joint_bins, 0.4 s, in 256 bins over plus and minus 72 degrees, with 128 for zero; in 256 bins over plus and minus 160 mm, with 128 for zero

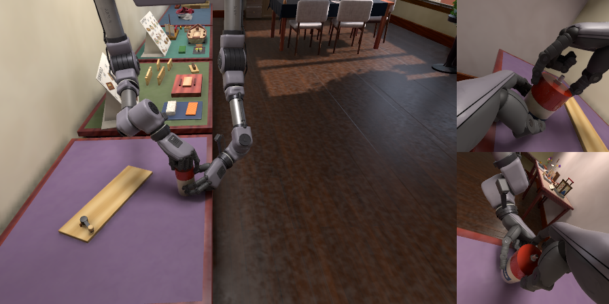R joints -6 -5 85 -151 61 112, 379 -39 102, -1 -1 -100, 55 84 -1, 39, tips 12 8 124, 24 80 126, 5 43 68, -11 40 60, -27 37 55. L joints 8 -5 44 90 -53 -48, 374 -34 40, -17 -91 -37, -98 18 0, 54, tips 15 -14 124, 24 -83 125, 5 -83 126, -12 -43 56, -28 -40 51. Torso joints 674. Base. Camera 1152 -79 706, -79 20 -58, 24 97 -1

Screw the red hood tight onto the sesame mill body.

128 128 128 128 127 129 113 128 125 128 128 131 128 128 128 128 128 128 128 128 128 128 128 128 128 128 128 128 106 128 128 128 128 128 128 128 128 128 128 128 128 128 128 128 128 128 128 128
